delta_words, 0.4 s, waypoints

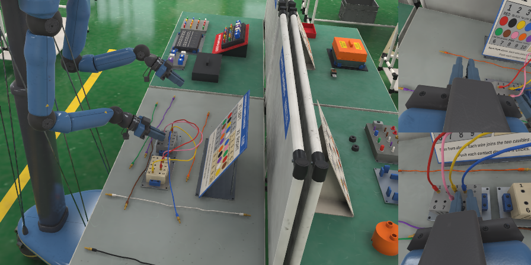R -98 1112 1593, 88 48 6, 7 0 -100, 12. L -29 972 1838, 81 58 -9, -11 0 -99, 12. Base. Camera 1189, 3 56 83, 100 -6 0

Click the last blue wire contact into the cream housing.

R left 31 up 96 near 14 tipnear 6 ccw 8 tipleft 7 open 3 L left 1 up 1 tipaway 0 B500500500
